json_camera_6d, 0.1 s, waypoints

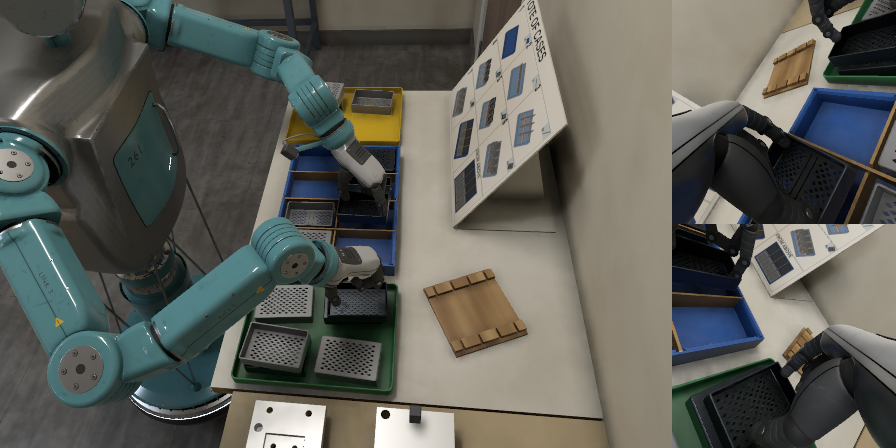R 35 111 888, 8 64 76, 91 -36 20, 39, tips 15 10 125, 15 84 126, 6 44 74. L 57 -39 1028, 8 64 76, -84 -37 40, 43, tips 16 -3 124, 23 -87 127, 6 -36 74. Base. Camera 826, -8 -64 -76
{"right": {"position": [0.035, 0.111, 0.888], "rotation": [-0.404, -0.680, 0.612, 0.911, -0.359, 0.202], "gripper": 0.039, "thumb": [0.015, 0.010, 0.125], "index": [0.015, 0.084, 0.126], "middle": [0.006, 0.044, 0.074]}, "left": {"position": [0.057, -0.039, 1.028], "rotation": [-0.543, 0.673, -0.502, -0.835, -0.373, 0.404], "gripper": 0.043, "thumb": [0.016, -0.003, 0.124], "index": [0.023, -0.087, 0.127], "middle": [0.006, -0.036, 0.074]}, "base": [0.000, 0.000, 0.000]}

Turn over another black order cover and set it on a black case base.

{"right": {"position": [0.036, 0.124, 0.903], "rotation": [-0.402, -0.680, 0.613, 0.912, -0.358, 0.201], "gripper": 0.041, "thumb": [0.016, 0.008, 0.124], "index": [0.015, 0.085, 0.126], "middle": [0.006, 0.044, 0.075]}, "left": {"position": [0.060, -0.022, 1.049], "rotation": [-0.553, 0.669, -0.497, -0.829, -0.383, 0.407], "gripper": 0.050, "thumb": [0.016, 0.002, 0.124], "index": [0.023, -0.092, 0.127], "middle": [0.005, -0.036, 0.074]}, "base": [0.000, 0.000, 0.000]}
